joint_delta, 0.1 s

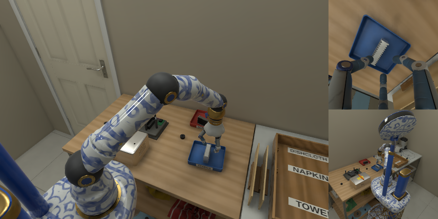R joints 42 48 13 83 -13 50 59, 517 -296 101, 1 0 -100, 12 -99 0, 51, tips 0 -34 146, 29 17 146, -29 17 146. Torso joints 591. Base. Camera -167 -409 828, 71 37 -60, 43 -90 -5

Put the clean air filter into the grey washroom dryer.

R493506490540499454517492t500504499i494497498m506496499 B500500500
